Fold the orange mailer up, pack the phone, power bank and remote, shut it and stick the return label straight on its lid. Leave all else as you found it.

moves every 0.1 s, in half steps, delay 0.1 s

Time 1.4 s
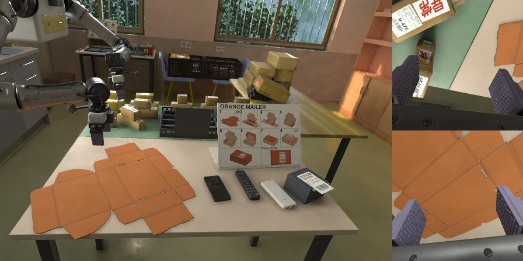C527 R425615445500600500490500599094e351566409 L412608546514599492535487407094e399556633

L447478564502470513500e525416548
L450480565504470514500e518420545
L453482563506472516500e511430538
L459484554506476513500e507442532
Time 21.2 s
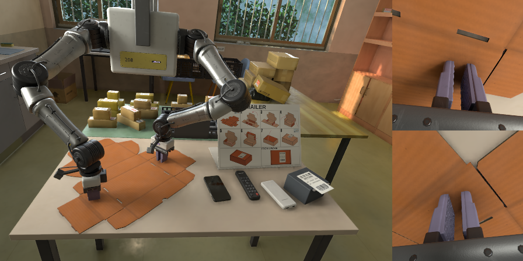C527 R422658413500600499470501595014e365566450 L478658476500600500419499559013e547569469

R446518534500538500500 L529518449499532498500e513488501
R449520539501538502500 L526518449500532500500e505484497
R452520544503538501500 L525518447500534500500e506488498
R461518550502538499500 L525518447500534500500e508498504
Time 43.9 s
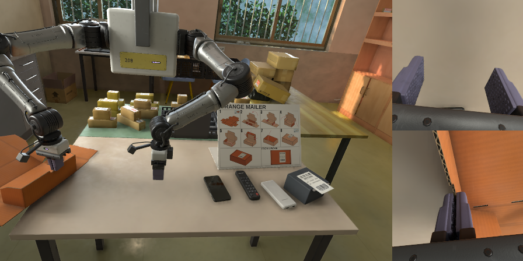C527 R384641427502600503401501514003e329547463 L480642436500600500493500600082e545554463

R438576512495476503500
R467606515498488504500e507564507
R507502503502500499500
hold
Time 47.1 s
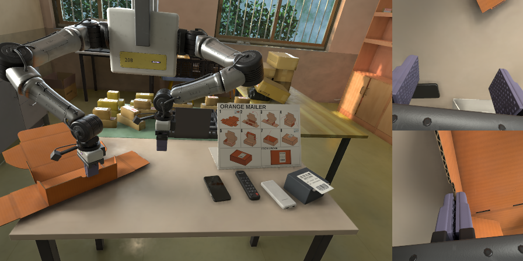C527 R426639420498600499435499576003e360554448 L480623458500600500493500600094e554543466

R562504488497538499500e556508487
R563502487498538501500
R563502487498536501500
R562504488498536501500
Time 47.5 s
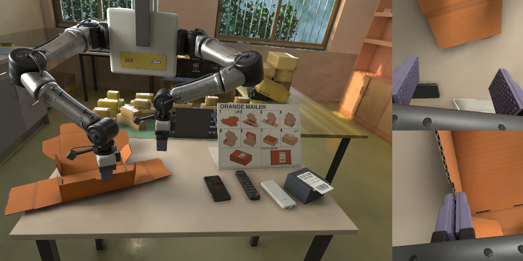C527 R440639417498600500459499591003e373557445 L480623458500600500493500600094e554543466

R562504488497538499500
R562504488497538499500
R562504488498538501500
R550508488498530501500
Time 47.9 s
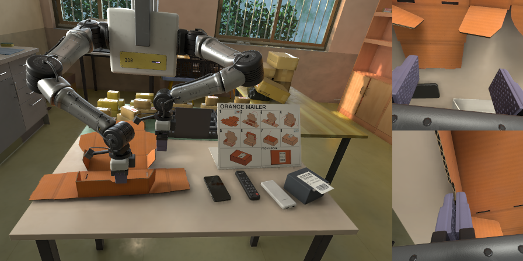C527 R453640415498600501487499599002e386561445 L479623458500600500493500600094e554543466

R527516494498516501500
R506518498
R500512500
R498508501
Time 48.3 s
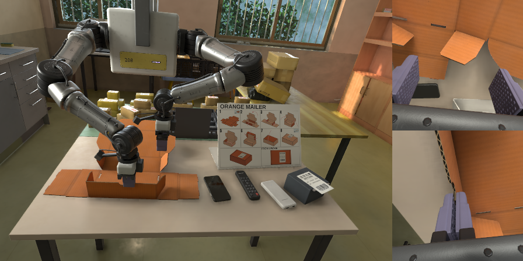C527 R457642413499600501494499600003e390563446 L479623458500600500493500600094e554543466

hold
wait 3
L501498502
hold
hold
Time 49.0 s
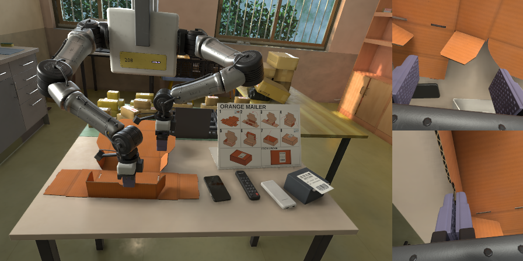C527 R457642413499600501494499600003e390563446 L480623458500600500493500600094e554543466

hold
R498508504 L506540508
R497508507 L508580516
R498508508e504494499 L506596516500502500500
R498508508 L501586504500502500488
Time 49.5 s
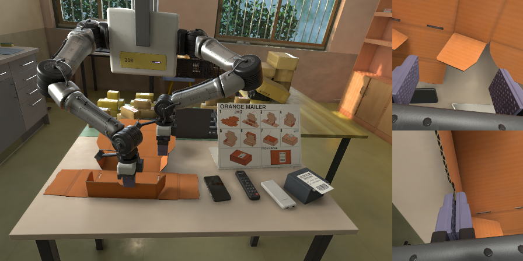C527 R457642414499600500494500600003e390562446 L481634459500600500493500600094e553552467

R498508508 L501552490
L501514480
L501490473
L499482469
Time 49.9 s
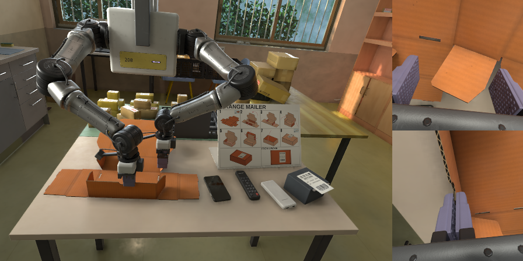C527 R457642414499600500494500600002e390562446 L481643457500600500494500600085e551555466

L499482460
L500486450e488482489
L500494442e485486488
L499502441e481496489
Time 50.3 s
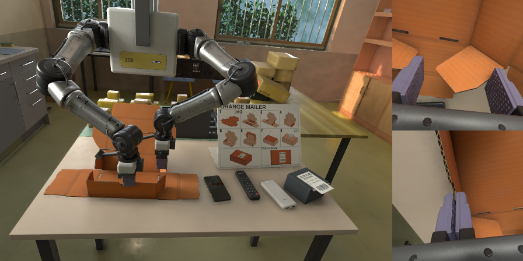C527 R457642414499600500494500600002e390562445 L481639447500600501494499600082e549552464

L499512448
L501516458
L502512477
hold
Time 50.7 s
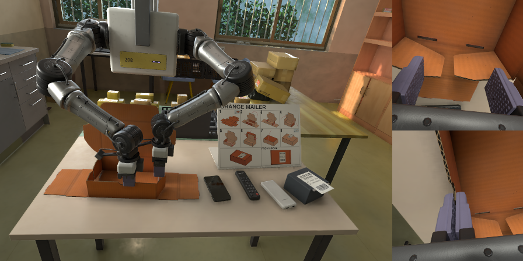C527 R457642414499600500495500600002e390562446 L481641437500600501494499600081e546552463

hold
hold
R500508507499496503520
hold
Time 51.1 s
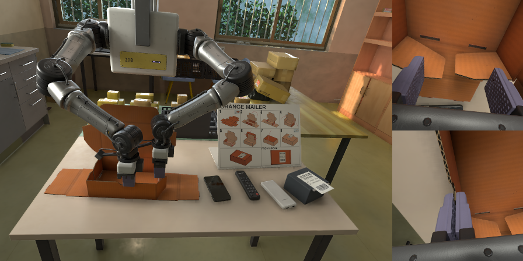C527 R457642414499600500496500600002e390562445 L481641437500600500494500600081e546552463

hold
L499508498
hold
hold
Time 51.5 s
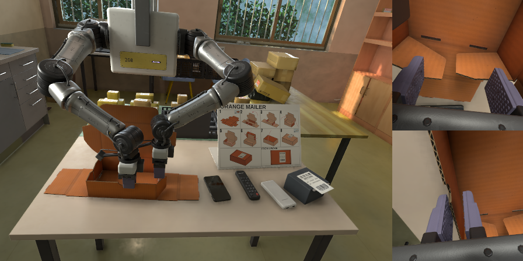C527 R457643415498600500494500600022e390562446 L481641437500600500494500600082e546552463

R494488499
R488458501500494500500
R476440504500488500500
R457460507500478500500
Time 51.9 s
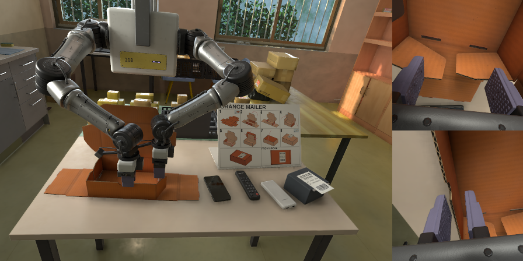C527 R455637415498600499491501600022e386557444 L481641437500600500494500600082e546552463

R441488513501468502500
R433500516501464502500e439484502
R433502516500462500500e440484504
R432500514502462499500e438486508
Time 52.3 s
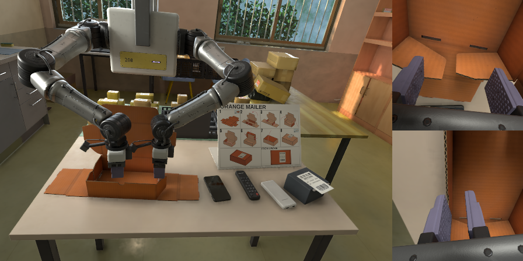C527 R443634418498600499468500595022e372554445 L481641436500600499494500600082e546552463

R434500513502464499500e437484511
R432500514500464500500
R433502516500464500500
R435500515500464500500
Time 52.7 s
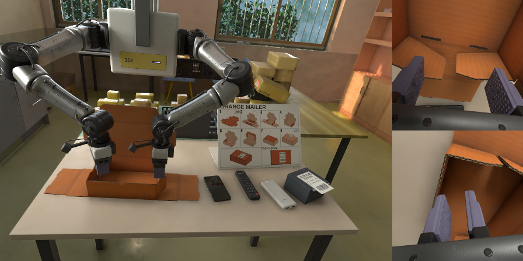C527 R428634421499600498443501582022e359551447 L481641436500600499494501600082e546552463

R435500515501464502500
R435500515501464502500
R434500513500464500500
R434502513500464500500
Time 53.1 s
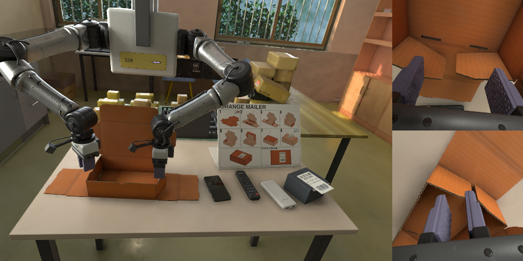C527 R414634424499600498422500563022e346548452 L481641436500600499494500600082e546552463

R432506514500464500478e452488525
R431510515500462500500e453488527
R423518515500462500500e449492532
R415528516500464500500
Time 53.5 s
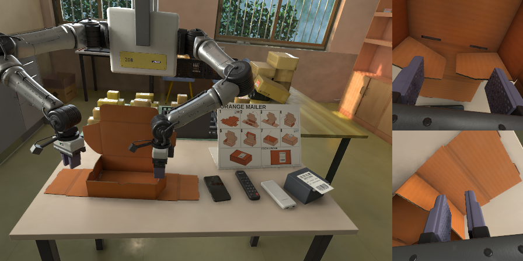C527 R399635427500600498408500538021e335546458 L481641436500600500494500600082e546552463

R407536516500464500500
R407542516501464502500
R422552514500468500500
R453572510500478500500e487544521
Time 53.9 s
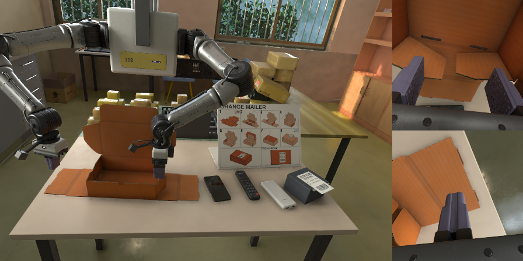C527 R380644430500600498401500512000e325548467 L481641436500600500494500600082e546552463

R482578505500490500500e508552504
R497548502e511530498
Re503510501
hold
